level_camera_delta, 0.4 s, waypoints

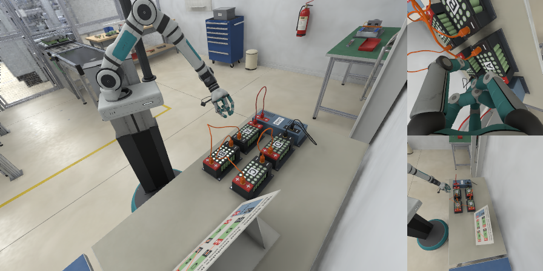R 71 598 893, 42 73 -54, 70 11 71, 25, tips 0 -32 146, -14 5 113, 9 13 147, -8 11 146, 21 7 89. Base. Camera 805, -7 64 77, 99 12 0

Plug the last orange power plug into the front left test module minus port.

R482450520500500500499t500500500i495502491m499500500r499501500l499500505
